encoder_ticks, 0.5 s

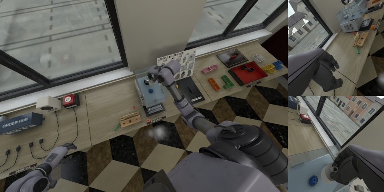R joints 11 18 118 24 -89 -3, 504 -313 325, 1 0 -100, 97 25 1, 12, tips 15 31 124, 22 59 125, 5 58 125, -12 43 55, -28 40 50. L joints -19 59 118 70 -53 -28, 389 389 249, 0 0 -100, -71 71 0, 31, tips 15 -24 124, 22 -69 126, 5 -69 125, -13 -70 122, -33 -70 110. Torso joints 613. Base. Camera 208 -33 942, 32 -22 -92, -57 -82 0
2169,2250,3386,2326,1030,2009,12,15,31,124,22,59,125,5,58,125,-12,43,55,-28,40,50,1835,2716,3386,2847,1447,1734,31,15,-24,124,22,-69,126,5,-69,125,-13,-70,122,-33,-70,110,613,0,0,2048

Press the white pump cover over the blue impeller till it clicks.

2077,2184,3323,2267,1171,1945,0,17,44,120,21,51,122,5,52,122,-12,43,55,-28,40,50,1834,2717,3385,2848,1449,1734,30,15,-24,124,22,-69,126,5,-69,125,-13,-70,122,-33,-70,110,613,0,0,2048
